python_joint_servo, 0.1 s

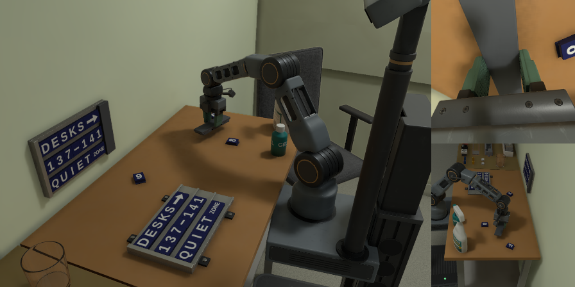R joints 34 29 85 0 66 -100, 482 -284 58, 1 -1 -100, -92 40 -1, 45. Torso joints 467. Base. Camera 111 970 690, 24 -84 -49, -96 -27 0
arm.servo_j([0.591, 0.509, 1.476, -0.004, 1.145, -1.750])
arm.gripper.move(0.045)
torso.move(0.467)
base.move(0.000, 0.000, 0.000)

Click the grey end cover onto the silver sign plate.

arm.servo_j([0.516, 0.393, 1.640, -0.002, 1.100, -1.522])
arm.gripper.move(0.035)
